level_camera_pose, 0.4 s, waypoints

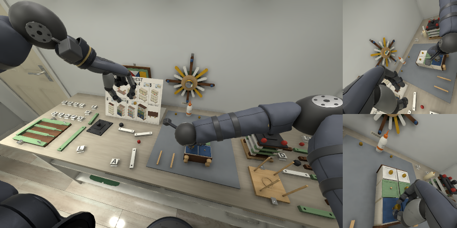R 103 481 315, 0 100 0, 66 0 75, 4, tips 15 33 124, 16 60 126, 7 44 68, -10 42 60, -21 40 54. L -161 216 333, 0 100 0, -74 0 -67, 23, tips 15 -27 124, 24 -66 126, 7 -66 125, -10 -40 66, -21 -40 59. Base. Head 13 42. Camera 581, 0 66 75, 100 0 0
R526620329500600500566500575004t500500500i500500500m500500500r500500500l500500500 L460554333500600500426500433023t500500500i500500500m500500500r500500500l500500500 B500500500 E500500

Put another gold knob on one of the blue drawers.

R526623329504600501566496575000t500505499i501495499l500500499 L460554333500600500425500434023t500501500
